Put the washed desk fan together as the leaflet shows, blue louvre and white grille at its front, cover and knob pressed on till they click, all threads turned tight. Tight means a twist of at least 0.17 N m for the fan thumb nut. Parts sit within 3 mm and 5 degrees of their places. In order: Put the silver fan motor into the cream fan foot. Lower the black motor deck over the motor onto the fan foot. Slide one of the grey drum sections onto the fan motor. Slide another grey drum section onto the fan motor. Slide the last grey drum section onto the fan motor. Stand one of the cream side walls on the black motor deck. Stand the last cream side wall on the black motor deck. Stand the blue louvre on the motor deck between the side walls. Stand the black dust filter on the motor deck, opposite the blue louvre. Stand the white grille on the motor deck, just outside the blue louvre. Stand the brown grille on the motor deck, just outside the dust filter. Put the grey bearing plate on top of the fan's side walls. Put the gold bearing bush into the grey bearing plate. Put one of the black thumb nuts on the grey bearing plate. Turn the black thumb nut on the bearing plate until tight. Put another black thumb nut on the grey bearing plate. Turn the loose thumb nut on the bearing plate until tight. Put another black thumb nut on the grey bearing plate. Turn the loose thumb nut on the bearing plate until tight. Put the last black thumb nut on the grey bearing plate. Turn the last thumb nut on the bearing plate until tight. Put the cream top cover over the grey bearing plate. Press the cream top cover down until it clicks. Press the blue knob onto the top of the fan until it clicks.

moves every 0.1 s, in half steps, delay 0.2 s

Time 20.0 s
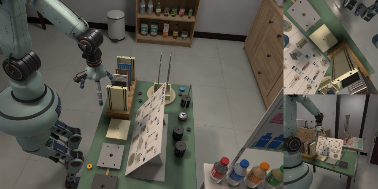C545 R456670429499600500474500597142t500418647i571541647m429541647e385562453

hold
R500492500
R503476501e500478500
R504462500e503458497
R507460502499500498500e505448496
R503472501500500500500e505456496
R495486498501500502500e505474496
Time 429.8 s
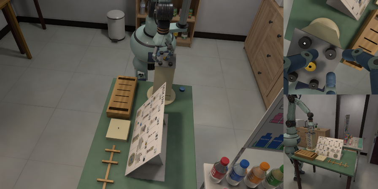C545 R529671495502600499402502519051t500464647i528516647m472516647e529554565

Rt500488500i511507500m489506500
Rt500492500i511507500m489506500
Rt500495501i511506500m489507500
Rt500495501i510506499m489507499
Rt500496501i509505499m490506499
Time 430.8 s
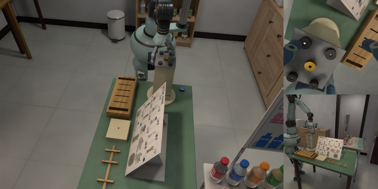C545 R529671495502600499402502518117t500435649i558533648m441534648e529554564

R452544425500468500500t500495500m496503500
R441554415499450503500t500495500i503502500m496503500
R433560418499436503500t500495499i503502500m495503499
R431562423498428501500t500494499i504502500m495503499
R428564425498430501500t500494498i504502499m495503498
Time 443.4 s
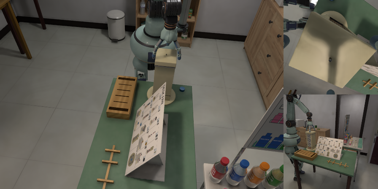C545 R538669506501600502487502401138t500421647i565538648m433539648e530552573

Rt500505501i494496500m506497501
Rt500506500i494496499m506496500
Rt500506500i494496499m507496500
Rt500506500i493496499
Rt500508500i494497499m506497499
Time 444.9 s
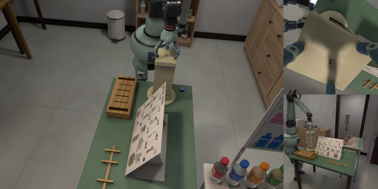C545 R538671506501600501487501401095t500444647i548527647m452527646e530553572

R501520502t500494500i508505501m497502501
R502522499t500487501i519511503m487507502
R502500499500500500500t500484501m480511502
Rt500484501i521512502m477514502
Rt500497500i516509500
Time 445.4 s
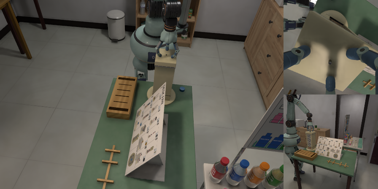C545 R538672506500600502487502401072t500450646i535520645m465520645e530553571

Rt500503500i514508499m496502500
Rt500505500
Rm503499500
Ri501500500m504498500
Ri495497501m505498501
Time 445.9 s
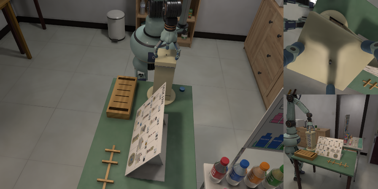C545 R538672506500600501487501401105t500444647i555532646m447530646e530553572

Ri493496501m506497501
Ri491495501m507497501
Ri491495501m508497501
Ri492495500m508497500
R500504500i492495500m508497500
hold
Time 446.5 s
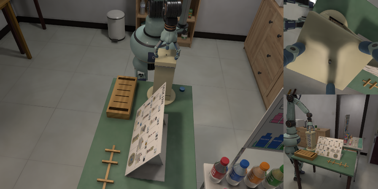C545 R538672506500600501487501401098t500445647i550529646m450529647e530553572

Rm506497500
R501486502i496498501
R501458502
R500454500i501501500m499500500
R498478501i503502500m496502500
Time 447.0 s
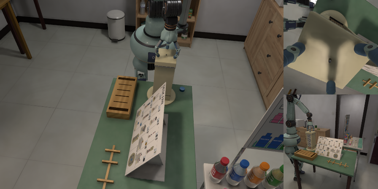C545 R538667506500600501487501401088t500445647i544525647m456526646e530552575

Ri504502500
hold
hold
B496499500
B484495500
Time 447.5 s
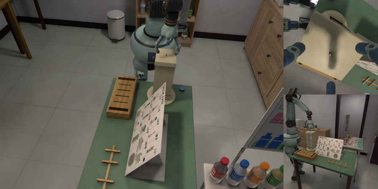C545 R538665506500600502487501401093t500445647i547527647m453527646e530552576

R499498503499500498500 B469490500
B457486500
B450484500
B448484500
B452485500
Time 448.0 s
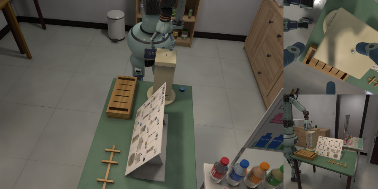C545 R529664522501600501487501401094t500445647i547527647m453528646e520552592

B461488501
B474492501
B489496500
hold
hold
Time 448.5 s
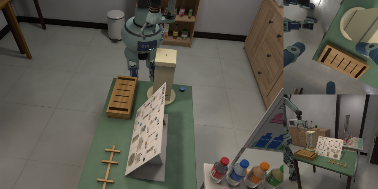C545 R519664540501600501487501401094t500445647i547527647m453528646e511552609

hold
hold
hold
R500500500
hold
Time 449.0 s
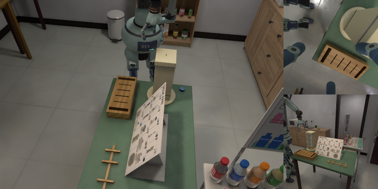C545 R520664538501600501487501401094t500445647i547527647m453528646e511552608

hold
hold
R520516506500496500500
R544536511500492500500
R568554516500484500500
R584568522500478500500
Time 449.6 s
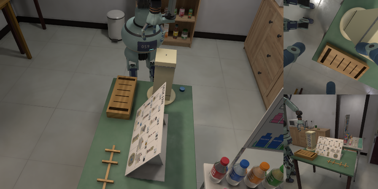C545 R523667539500600501489501401094t500445647i547527647m453528646e512552607

R593576523499468498500
R596578519499460498500
R595578513499454498500
R593582507499448498500
R586588497499448498500
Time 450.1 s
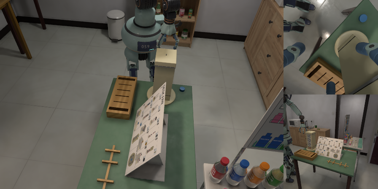C545 R546686544499600501518501402094t500445647i547527647m453528646e523557591

R577592486498454496500
R565592465498460496500
R554592444499466498500
R540588428499472498500
R532588418499478498500
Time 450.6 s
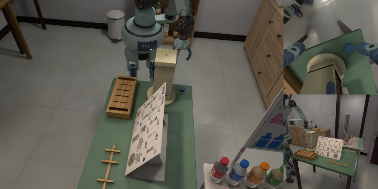C545 R567711540499600501557501418094t500445647i547527647m453528646e543574570

R523590422497484499500
R517594434497486499500
R509582461
R502564484
R498536496
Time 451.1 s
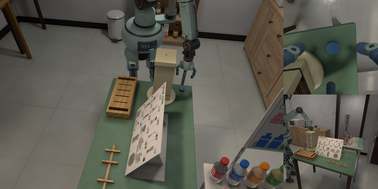C545 R574736521499600501571501429094t500445647i547527647m453528646e551597553

hold
hold
hold
Rt500512500i492495500m508495500
Rt500518500i485492500m515491500
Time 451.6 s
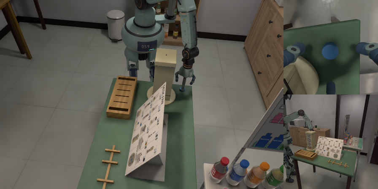C545 R574742521500600500571500429094t500445647i547527647m453528646e552600551

hold
hold
hold
hold
hold
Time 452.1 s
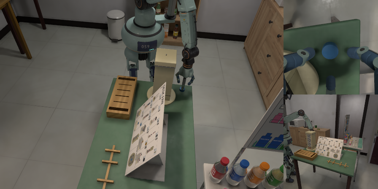C545 R574742521500600500571500429060t500462647i533519647m467519646e552600551

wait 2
R501524502t500503499i496497499m503498499
R500544504t500510497i487492496m512493496
R500544504t500504499i494497498m505497499
R500534500499498498500t500511497i487493495m513493496
R500520500t500496502i506503502m495503502
hold
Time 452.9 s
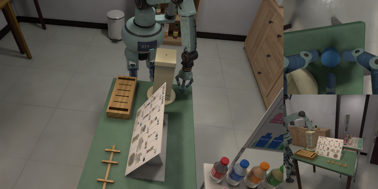C545 R574750521500600500571500429043t500469645i524514644m475515644e554607548

Ri509505503
hold
Rt500506500i495498501m504497501
Rt500512500i490495501m509494501
Rt500512500i490494500m510494500
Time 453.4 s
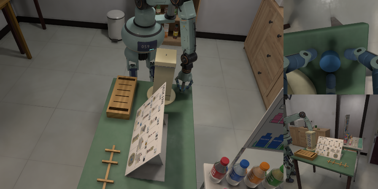C545 R574752521500600500571500430053t500466647i530517646m470517646e554608548

Rt500503499i496498499m504498499
Rt500510496i487492494m513493494
Rt500517492i479488489m521488489
Rt500522490i474485485m527485485
Rm526485485
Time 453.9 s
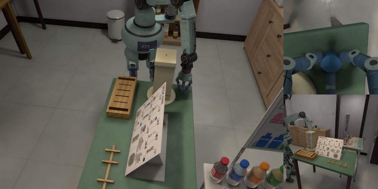C545 R574751521500600500571500430031t500477646i520512646m479512646e554608548

hold
Rm525485485
hold
R500498500
R500486500
R500470500
R500448500500502500500
R499426498
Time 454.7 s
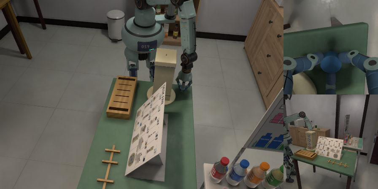C545 R574750521500600500571500430029t500478646i520511646m480512646e554607548

R495402493500508500500
R493386488501512502500
R490380487501514502500
R492380486502514499500
R492380486502516499500
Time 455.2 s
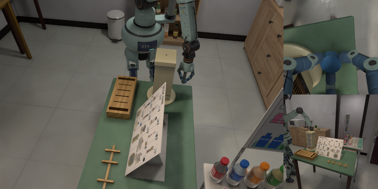C545 R573725519500600499566500425029t500478646i520511646m480511646e546585559

R489378485501518502500
R486378484501518502500
R486380482501520502500
R480382480503524501500
R473384477502530499500
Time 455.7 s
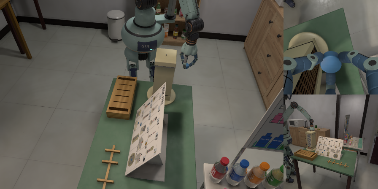C545 R570694516500600499555499417029t500478646i520511646m480511646e537572570

R455394476500536500500
R436404478501542502500
R414422479501550502500
R400448481501552502500
R404484485501548502500
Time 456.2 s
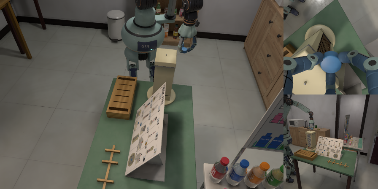C545 R560664510500600500527500404029t500478646i520511646m479511646e526562581

R423514488501540502500
R455528491500524500500
R485532496
R500520500
hold
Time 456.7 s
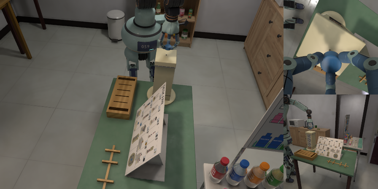C545 R538661506501600500488500401029t500478646i520511646m479511646e519560582

hold
R500502500
hold
R500506500
R502508499
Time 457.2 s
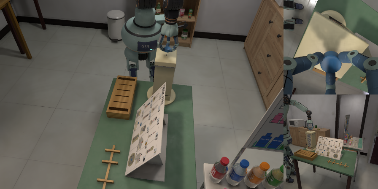C545 R538663506500600500488500401029t500478646i520511646m479511646e519560581

R503510501i475487486m525484485
R503510501
R501512502
R500512500
R502510499
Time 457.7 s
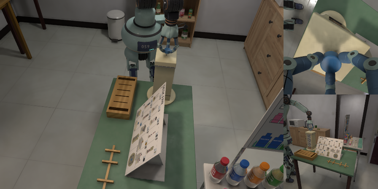C545 R539666506500600500488500401029t500478646i519512646m479511646e519561581

R502510499
R500512500
R500512500i477485486m526485485
R500512500
R500500500
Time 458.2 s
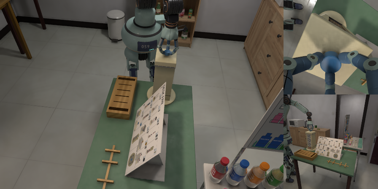C545 R539669506500600500488500401029t500478646i519512646m479511646e520562579

hold
hold
hold
hold
hold
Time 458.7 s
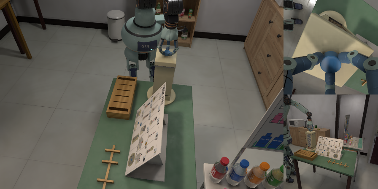C545 R539669506500600500488500401029t500478646i519511646m479511646e520562579

hold
R501502502500502500500
R499502503
hold
R497502499498498501500
R499502498
R501504497500500500500
hold
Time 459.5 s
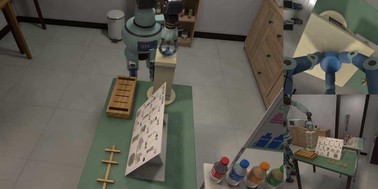C545 R539669507500600499488499401029t500478646i519511646m479511646e520562579

R502504499
hold
R503504501
hold
R500506500
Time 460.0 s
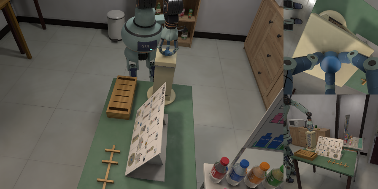C545 R539669507500600499488499401029t500478646i519511646m479511646e520562579

R499510498
R500500500
hold
hold
hold
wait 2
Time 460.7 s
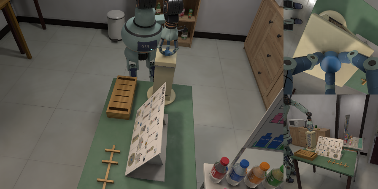C545 R539669507500600499488499401029t500478646i519511646m479511646e520562579

hold
R498502496
R498502495t499521489m526486485
hold
R501504497
R504504498
R504504500
R503504503
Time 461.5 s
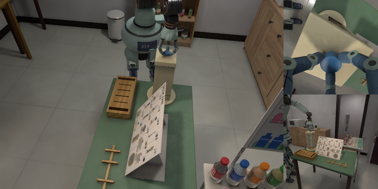C545 R539669506500600500487500401029t500478645i519511646m479511646e520562579

R500504504
R497504503
R496504502
R497506499
R499506498
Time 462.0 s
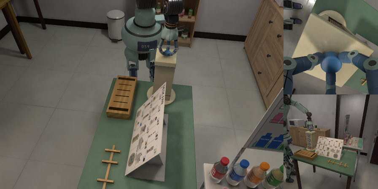C545 R539669506500600499488499401029t500479645i520512646m480512646e520562579

R500500500
hold
hold
hold
hold
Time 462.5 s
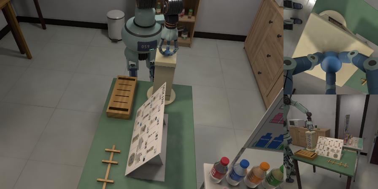C545 R539669506500600499488499401029t500479645i520511646m480512646e520562579

hold
Rt499520490m525484485
R501502497
R501502497502500499500
R502502499
R503504501500498500500
R501504502500500500500
R499504503
R498504501
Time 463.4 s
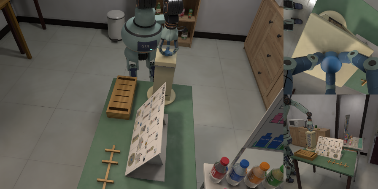C545 R539669506500600500488500401029t500479645i519512646m479512646e520562579

hold
R499504498
hold
R500506500
R500508500
R500500500
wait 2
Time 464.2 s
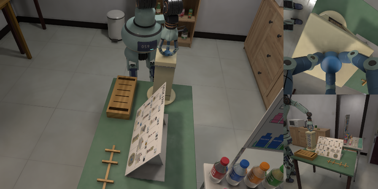C545 R539669506500600500488500401029t500479645i519512646m479512646e520562579

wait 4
R500502500
R500504500
hold
hold
hold
R500500500
R502500499
hold
R497498499
hold
R498500501
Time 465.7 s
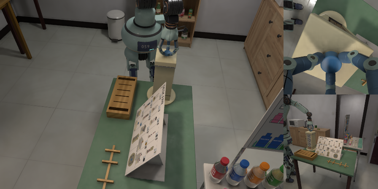C545 R539669506500600500488500401029t500479645i519512646m479512646e520562579

hold
R500504500
R500506500t499520490i476487486m526484484
hold
R500506500
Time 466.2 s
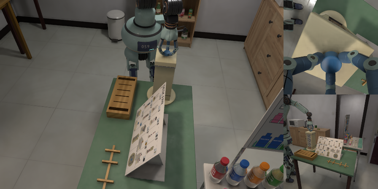C545 R538669506500600500488500401029t500479645i519512646m479512646e520562579

R501504502
R502502504
hold
R503500501
R504498500
hold
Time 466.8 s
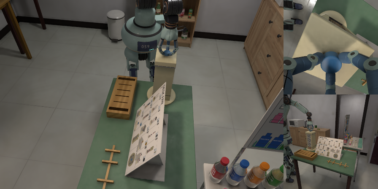C545 R539669507500600500488500401029t500479645i519512646m479511646e520562579

R501498497
hold
hold
R500502500
R500504500t499520491i477486487m526485485
R500504500
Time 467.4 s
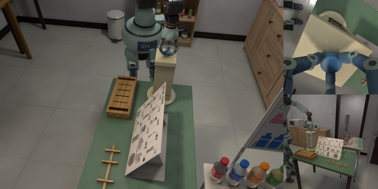C545 R539669506500600500488500401029t500479645i519512646m479511646e520562579

R500504500
hold
R499504498t499520490m526484484
R497502499
R497500497
R498500496
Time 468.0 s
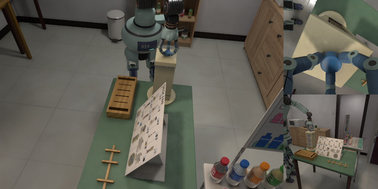C545 R539669506500600500488500401029t500478646i519512646m479511646e520562579

R498500496
R497498499
R498500501
R499502503
R500504500
